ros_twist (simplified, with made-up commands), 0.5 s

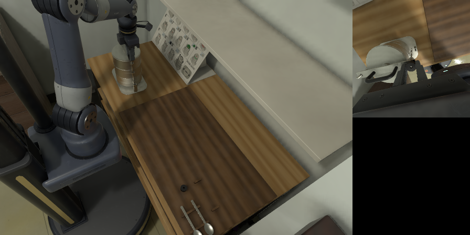R 364 242 213, 0 1 -100, -3 -100 -1, 25. Base. Camera 69 -564 907, 35 48 -80, 86 -51 7

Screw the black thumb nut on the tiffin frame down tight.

twist: {linear: {x: -0.001, y: 0.000, z: 0.002}, angular: {x: 0.01, y: 0.01, z: -1.78}}
gripper: {position: 0.000}
cmd_vel: {linear: {x: 0.000, y: 0.000}, angular: {z: 0.000}}
